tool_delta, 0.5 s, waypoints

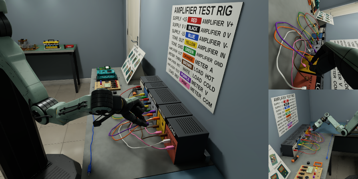R 47 452 595, 69 72 -2, 6 -2 100, 0, tips 17 43 148, 22 68 150, 8 54 76, -14 52 68. Base. Camera 576, 0 44 90, 100 -1 0

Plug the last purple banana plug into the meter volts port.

R492519542485498481501t504519494i503483493m500500500r500500500 B500500501
